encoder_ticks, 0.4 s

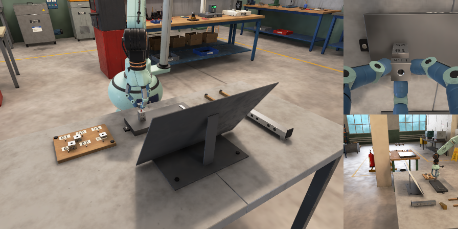R joints 28 12 114 6 47 -87, 360 -197 983, 0 0 -100, 58 82 0, 19, tips 0 -20 146, 17 10 146, -12 7 145. Torso joints 261. Base. Camera 1085 -549 1400, -71 49 -50, 57 82 0
2371,2181,3349,2114,2578,1060,19,0,-20,146,17,10,146,-12,7,145,261,0,0,2048

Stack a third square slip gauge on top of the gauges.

2370,2195,3342,2113,2580,1054,4,0,-7,140,5,-4,138,-4,3,141,261,0,0,2048
